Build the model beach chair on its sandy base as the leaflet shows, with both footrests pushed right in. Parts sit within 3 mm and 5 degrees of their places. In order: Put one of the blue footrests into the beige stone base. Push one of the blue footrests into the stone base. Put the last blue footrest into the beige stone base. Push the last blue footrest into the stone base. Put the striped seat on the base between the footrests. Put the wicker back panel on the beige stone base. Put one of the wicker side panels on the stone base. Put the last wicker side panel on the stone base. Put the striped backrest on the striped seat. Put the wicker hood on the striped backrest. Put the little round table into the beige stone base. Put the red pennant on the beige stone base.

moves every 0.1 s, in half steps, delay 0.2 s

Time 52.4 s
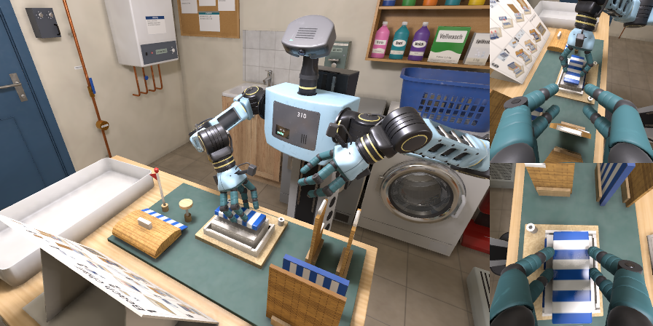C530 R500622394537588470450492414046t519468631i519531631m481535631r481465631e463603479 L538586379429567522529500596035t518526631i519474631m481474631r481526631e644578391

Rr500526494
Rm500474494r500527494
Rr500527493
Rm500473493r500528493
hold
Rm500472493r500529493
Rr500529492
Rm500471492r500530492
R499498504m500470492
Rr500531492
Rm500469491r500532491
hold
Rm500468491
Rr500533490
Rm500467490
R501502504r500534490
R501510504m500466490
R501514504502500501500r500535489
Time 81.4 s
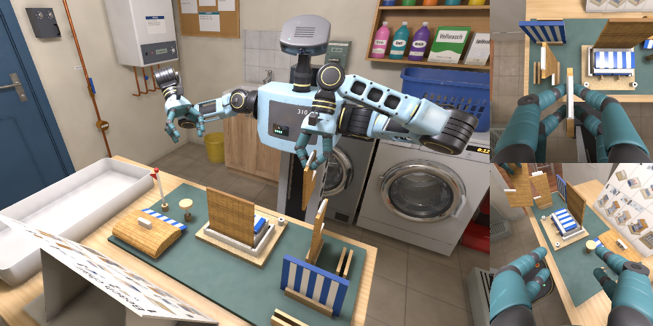C530 R455586448539567437415500447068t519458631i519542631m481542631r481458631e437603537 L539587398479590462414501551001t518507630i519490630m481491631r481508631e618561395

L395514442469502521500
L409532458475502517500
L433544475483502511500
L458544487
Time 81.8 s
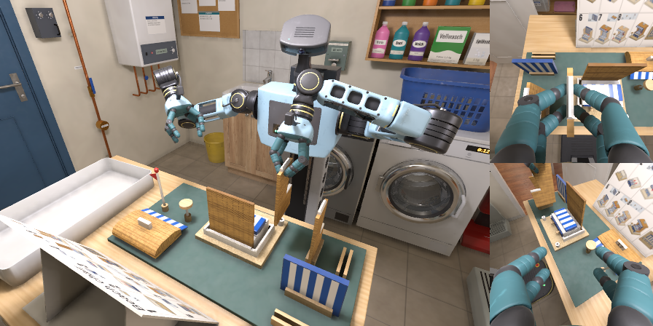C530 R455586448539567437415500447068t519458631i519542631m481542631r481458631e437603537 L521587388470580448414501550001t518507630i519490630m481491631r481508631e607562393

L479530495
L492518499
hold
hold
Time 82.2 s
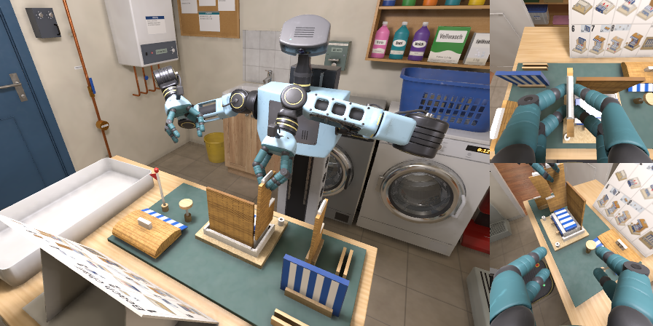C530 R455586448539567437415500447068t519458631i519542631m481542631r481458631e437603537 L514593385467576444414500551001t518507630i519490630m481491631r481508631e603564393

hold
L504498501
hold
hold
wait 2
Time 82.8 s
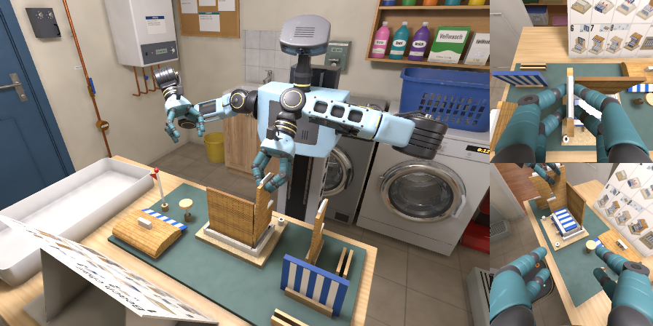C530 R455586448539567437415500447068t519458631i519542631m481542631r481458631e437603537 L513594385467576444414500551001t518507630i519490630m481491631r481508631e604564393

L504498499
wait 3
L499512504499500497500
L496526505498500495500
L494534504
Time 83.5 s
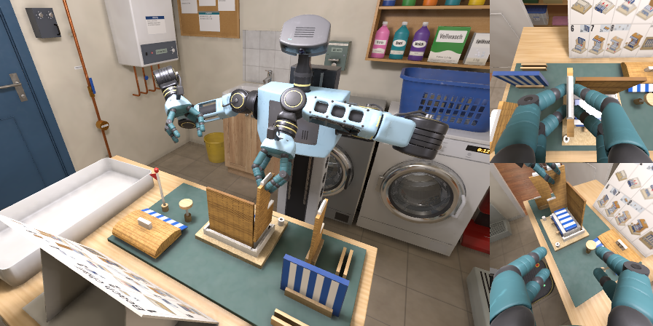C530 R455586448539567437415500447068t519458631i519542631m481542631r481458631e437603537 L514594385467576443414500551001t518507630i519490630m481491631r481508631e604564393

L496532505
L502524505
L504516506502500501500
L504516501505500498500
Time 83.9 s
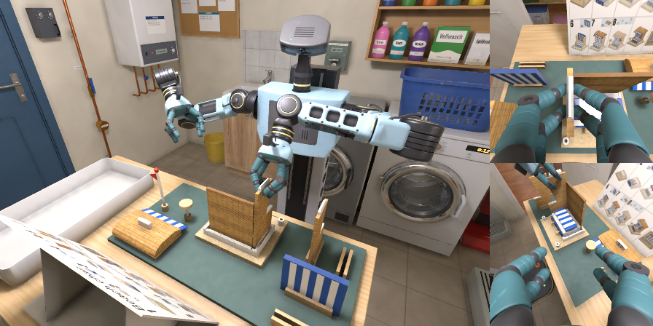C530 R455586448539567437415500447068t519458631i519542631m481542631r481458631e437603537 L512599385469576443414503551001t518507630i519490630m481491631r481508631e602566392

L499520496508500496500
L497524490
L497526490505500498500t500480489i500532478
L500520494
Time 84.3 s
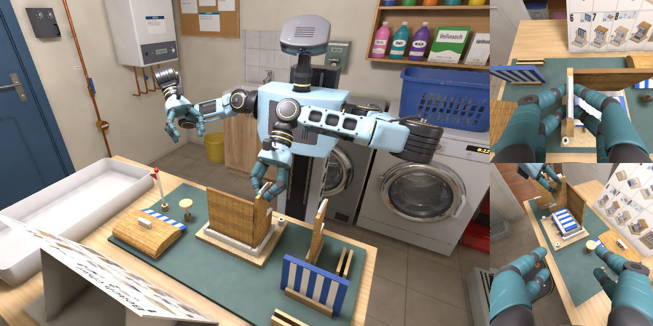C530 R455586448539567437415500447068t519458631i519542631m481542631r481458631e437603537 L512602385470578445414503551001t518507630i519490630m481491631r481508631e601567392

L501510498503500499500
hold
L502502501
hold
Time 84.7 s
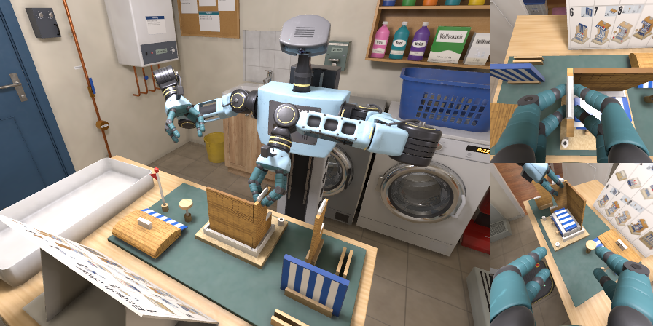C530 R455586448539567437415500447068t519458631i519542631m481542631r481458631e437603537 L512604384470579446414502551001t518507630i519490630m481491631r481508631e601568392

hold
Lt500489495i500518491m500519491r500482491
Lt500501500i500500501m500499500r500499500
Lt500502500i500498500m500498500r500502500
Lt500504500i500496500m500496500r500504500
Lt500511500i500490499m500490499r500510499
Lt500511500i500489500m500490499r500511500
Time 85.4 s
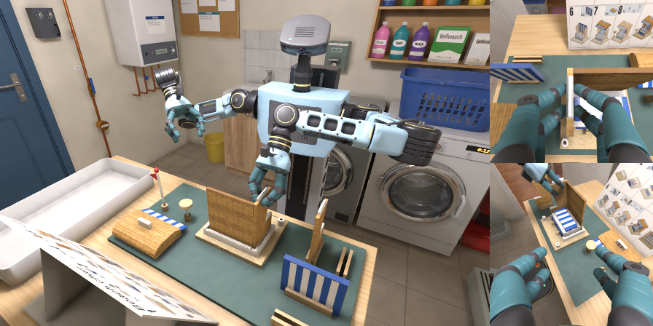C530 R455586448539567437415500447068t519458631i519542631m481542631r481458631e437603537 L512605384470579446414502551007t518510631i519487631m481488632r481511631e601569392

Lt500507500i500495500m500494499r500507500
hold
hold
Li500501500
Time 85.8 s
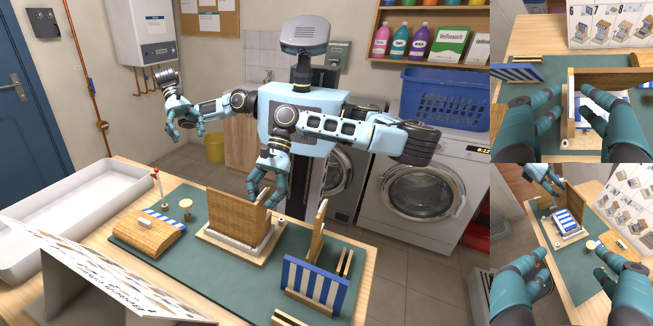C530 R455586448539567437415500447068t519458631i519542631m481542631r481458631e437603537 L512605384470579446414502551025t518520631i519479631m481480631r481520631e601569392

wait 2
L507484509t500502500i500498500m500498500r500502500
L513464517
L521442524
L531426528
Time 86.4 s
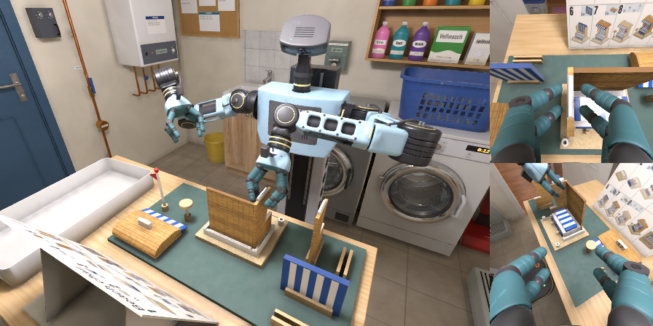C530 R455586448539567437415500447068t519458631i519542631m481542631r481458631e437603537 L512603385470579446414502551027t518522631i519478631m481478631r481521631e601568392

L548418521503500499500e532460511
L569418509508500496500e551468511
L594442497510498495500e579488510
L612470488515498494500e599506513
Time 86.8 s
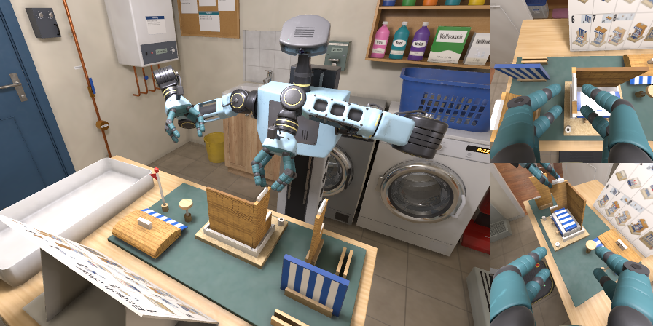C530 R455586448540567437415500447068t519458631i519542631m481542631r481458631e437603537 L518591388471580447414502551028t518522631i519478631m481478631r481522631e606562393

L624496484515498494500
L625512482515500493500
L622526479515500493500
L612538477515500493500
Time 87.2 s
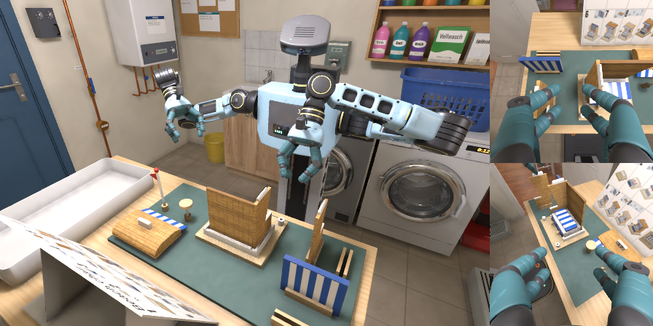C530 R455586448540567437415500447068t519458631i519542631m481542631r481458631e437603537 L536588386473584453414501551028t518522631i519478631m481478631r481522631e623564396

L579548474513498494500
L545550475
L517538482
L505522491
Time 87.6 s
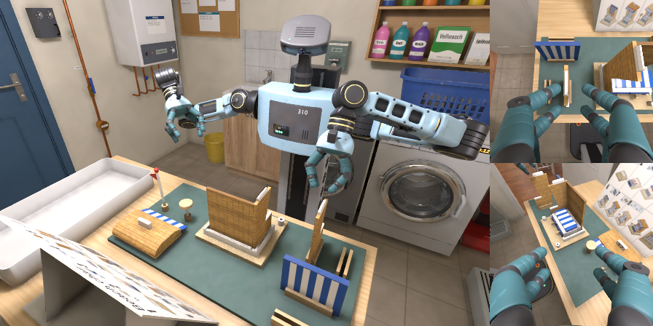C530 R455586448539567437415500447068t519458631i519542631m481542631r481458631e437603537 L551595382475588459414500551028t518522631i519478631m481478631r481522631e636571401

hold
hold
hold
hold
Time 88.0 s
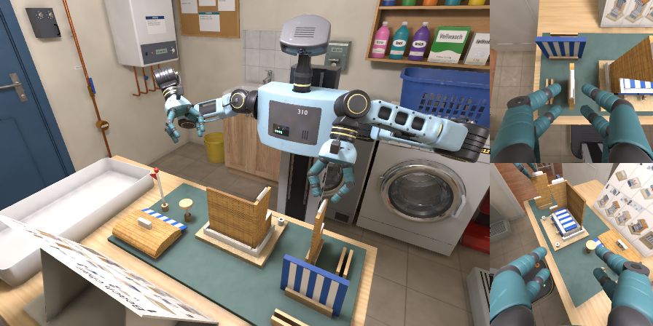C530 R455586448539567437415500447068t519458631i519542631m481542631r481458631e437603537 L551598381476588459414500551028t518522631i519478631m481478631r481522631e637572401

L498512495
L493526489
L489542483
L488548481
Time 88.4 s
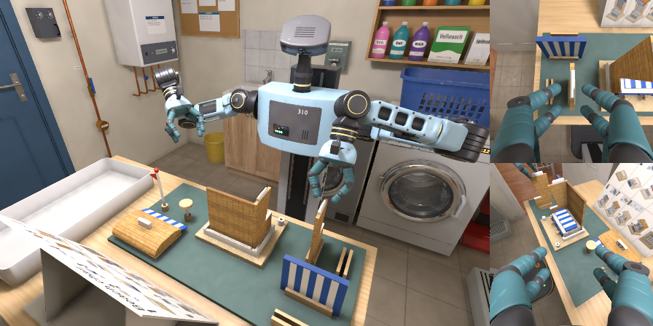C530 R455586448539567437415500447068t519458631i519542631m481542631r481458631e437603537 L551599380476588459414500551028t518522631i519478631m481478631r481522631e637572401

L489544482
L493534485
hold
hold
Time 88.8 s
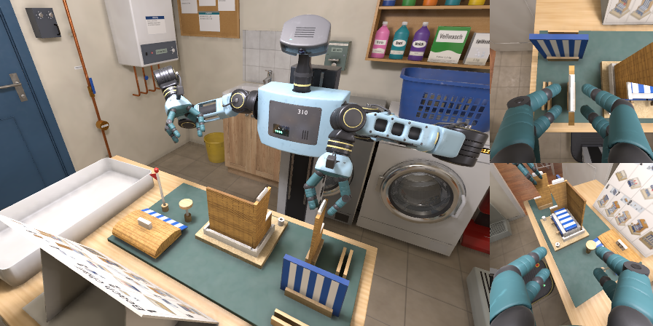C530 R455586448539567437415500447068t519458631i519542631m481542631r481458631e437603537 L549606377476588459414500550028t518522631i519478631m481478631r481522631e636575400

L500502500
hold
hold
hold
hold
